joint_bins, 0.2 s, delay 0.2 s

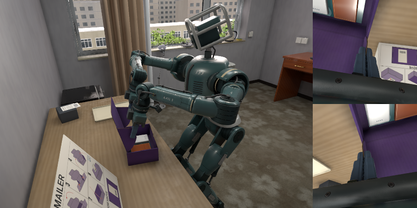R joints 107 14 -98 92 87 -85 91, 501 -13 964, 32 -7 -94, 23 97 1, 1. L joints 98 44 -89 96 85 -81 40, 546 188 963, 31 -7 -95, 22 97 0, 1. Torso joints 317. Base. Camera 719 863 1437, -35 -83 -43, -91 41 -4

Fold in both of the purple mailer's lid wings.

128 128 128 130 126 128 130 0 128 130 128 132 125 129 130 0 128 128 128 128
